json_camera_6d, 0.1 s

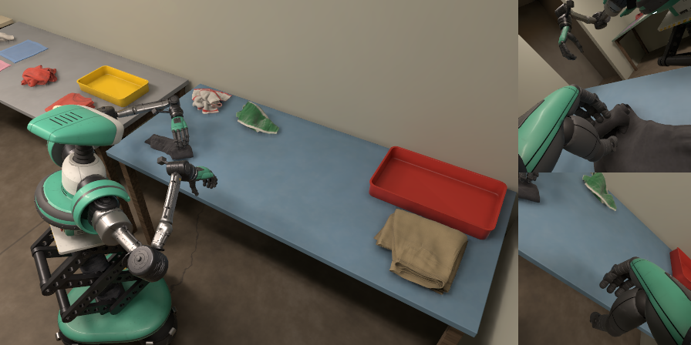R -224 61 1591, 2 73 68, 54 -58 61, 40, tips 15 19 124, 21 74 125, 4 75 126, -12 75 122, -28 77 109. L -388 -130 1988, 11 95 29, -20 -26 94, 30, tips 15 -25 124, 21 -69 125, 4 -70 125, -13 -70 122, -28 -72 109. Base. Camera 1296, -3 -73 -68
{"right": {"position": [-0.224, 0.061, 1.591], "rotation": [-0.841, -0.355, 0.408, 0.540, -0.584, 0.606], "gripper": 0.040, "thumb": [0.015, 0.019, 0.124], "index": [0.021, 0.074, 0.125], "middle": [0.004, 0.075, 0.126], "ring": [-0.012, 0.075, 0.122], "little": [-0.028, 0.077, 0.109]}, "left": {"position": [-0.388, -0.130, 1.988], "rotation": [-0.974, 0.164, -0.157, -0.197, -0.264, 0.944], "gripper": 0.030, "thumb": [0.015, -0.025, 0.124], "index": [0.021, -0.069, 0.125], "middle": [0.004, -0.070, 0.125], "ring": [-0.013, -0.070, 0.122], "little": [-0.028, -0.072, 0.109]}, "base": [0.000, 0.000, 0.000]}

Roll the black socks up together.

{"right": {"position": [-0.224, 0.061, 1.591], "rotation": [-0.842, -0.355, 0.406, 0.539, -0.584, 0.607], "gripper": 0.041, "thumb": [0.015, 0.018, 0.125], "index": [0.021, 0.074, 0.125], "middle": [0.004, 0.075, 0.126], "ring": [-0.012, 0.075, 0.122], "little": [-0.028, 0.077, 0.109]}, "left": {"position": [-0.390, -0.136, 1.995], "rotation": [-0.973, 0.167, -0.157, -0.207, -0.349, 0.914], "gripper": 0.030, "thumb": [0.015, -0.024, 0.124], "index": [0.021, -0.069, 0.125], "middle": [0.004, -0.070, 0.125], "ring": [-0.012, -0.070, 0.121], "little": [-0.028, -0.072, 0.109]}, "base": [0.000, 0.000, 0.000]}
